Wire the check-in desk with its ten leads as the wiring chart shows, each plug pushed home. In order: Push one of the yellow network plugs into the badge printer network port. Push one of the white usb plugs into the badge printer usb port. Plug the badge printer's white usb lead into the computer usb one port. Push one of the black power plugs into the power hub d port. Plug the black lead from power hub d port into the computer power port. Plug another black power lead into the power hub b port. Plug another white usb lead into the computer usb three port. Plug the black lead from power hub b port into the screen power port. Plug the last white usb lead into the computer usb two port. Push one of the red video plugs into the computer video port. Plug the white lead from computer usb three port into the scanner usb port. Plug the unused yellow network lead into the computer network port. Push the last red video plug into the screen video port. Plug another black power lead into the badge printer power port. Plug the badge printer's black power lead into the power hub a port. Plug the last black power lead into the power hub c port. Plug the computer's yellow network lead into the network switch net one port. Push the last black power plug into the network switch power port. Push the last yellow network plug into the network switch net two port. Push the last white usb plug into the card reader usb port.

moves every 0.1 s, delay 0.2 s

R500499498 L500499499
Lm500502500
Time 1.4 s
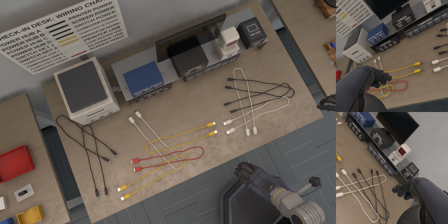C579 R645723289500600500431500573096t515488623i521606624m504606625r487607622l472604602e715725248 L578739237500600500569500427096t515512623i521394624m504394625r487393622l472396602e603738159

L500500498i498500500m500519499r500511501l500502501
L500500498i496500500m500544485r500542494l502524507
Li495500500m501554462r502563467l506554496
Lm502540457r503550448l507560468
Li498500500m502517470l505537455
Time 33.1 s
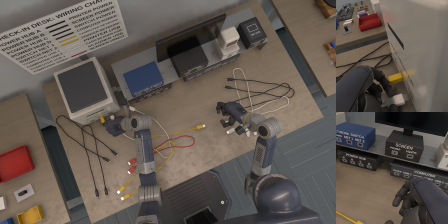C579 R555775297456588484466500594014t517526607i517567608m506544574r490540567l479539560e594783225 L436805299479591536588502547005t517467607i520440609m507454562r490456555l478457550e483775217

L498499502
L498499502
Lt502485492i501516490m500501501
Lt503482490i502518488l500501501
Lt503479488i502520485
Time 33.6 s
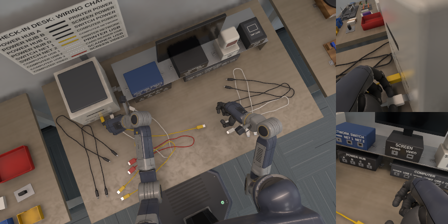C579 R555775297456588484466500594014t517526607i517567608m506544574r490540567l479539560e594783225 L435806300478591535587502548005t517467607i520440609m507455562r490456555l478457550e483774219

Lt504477486i503522483
Lt505475483i505525480
Lt506472481i506527478
hold
L500500498
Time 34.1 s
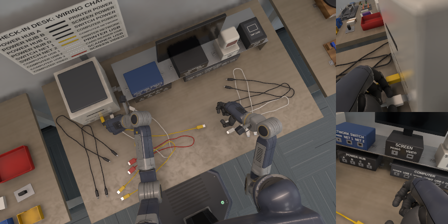C579 R555775297456588484466500594014t517526607i517567608m506544574r490540567l479539560e594783225 L435805300478591536588502548004t515467607i518440609m507455563r490456556l478458551e483774219

L501500496
L502500494t506474482i506526479
L503499493t505477485i505523482m500499499r499500499l500499499
L502499495t504481489i504519486m500499498r499499498l500499498
Lt503485492i503515490
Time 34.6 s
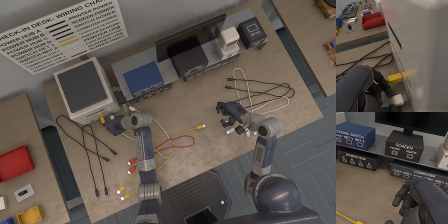C579 R555775297456588484466500594014t517526607i517567608m506544574r490540567l479539560e594783225 L436806298478591536588502548005t516467607i518440609m507455563r490456555l478458551e483775217

Lt502486492r500500499l501500500
Lm500500501r500500501
L500499499500501500500
L500498500500503500500
L500497501501506500500
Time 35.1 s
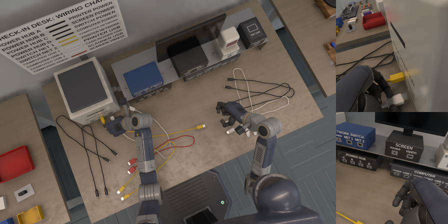C579 R555775297456588484466500594014t517526607i517567608m506544574r490540567l479539560e594783225 L436806298478591536588502548005t517468607i518440609m507454562r490456555l478458550e483775216

L499497502501506500500
L499498502
L499498503500502500500
L499499503500501500500
L498499502
